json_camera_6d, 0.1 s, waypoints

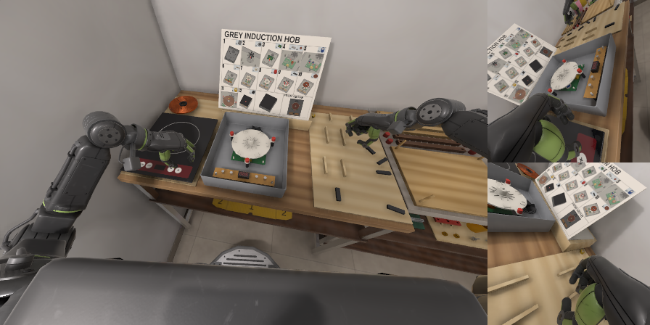R 408 -83 604, -4 56 82, -44 -75 49, 14, tips 17 27 107, 17 67 108, 6 44 74, -10 40 66, -22 39 60. L -204 -4 542, 2 55 84, -83 47 -29, 37, tips 15 -21 124, 23 -73 125, 7 -72 125, -10 -40 66, -22 -39 60. Base. Head 3 55. Camera 549, 0 -57 -82
{"right": {"position": [0.408, -0.083, 0.604], "rotation": [-0.898, 0.342, -0.275, -0.438, -0.751, 0.494], "gripper": 0.014, "thumb": [0.017, 0.027, 0.107], "index": [0.017, 0.067, 0.108], "middle": [0.006, 0.044, 0.074], "ring": [-0.010, 0.040, 0.066], "little": [-0.022, 0.039, 0.060]}, "left": {"position": [-0.204, -0.004, 0.542], "rotation": [0.552, 0.693, -0.463, -0.833, 0.470, -0.291], "gripper": 0.037, "thumb": [0.015, -0.021, 0.124], "index": [0.023, -0.073, 0.125], "middle": [0.007, -0.072, 0.125], "ring": [-0.010, -0.040, 0.066], "little": [-0.022, -0.039, 0.060]}, "base": [0.000, 0.000, 0.000], "head": [0.048, 0.957]}

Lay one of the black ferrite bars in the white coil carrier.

{"right": {"position": [0.486, -0.067, 0.600], "rotation": [-0.890, 0.365, -0.272, -0.455, -0.736, 0.501], "gripper": 0.014, "thumb": [0.017, 0.027, 0.106], "index": [0.017, 0.067, 0.108], "middle": [0.006, 0.044, 0.073], "ring": [-0.010, 0.040, 0.066], "little": [-0.021, 0.039, 0.060]}, "left": {"position": [-0.204, -0.004, 0.542], "rotation": [0.545, 0.697, -0.466, -0.838, 0.464, -0.286], "gripper": 0.038, "thumb": [0.015, -0.021, 0.124], "index": [0.023, -0.073, 0.125], "middle": [0.007, -0.072, 0.125], "ring": [-0.010, -0.040, 0.066], "little": [-0.021, -0.039, 0.060]}, "base": [0.000, 0.000, 0.000], "head": [0.054, 0.955]}
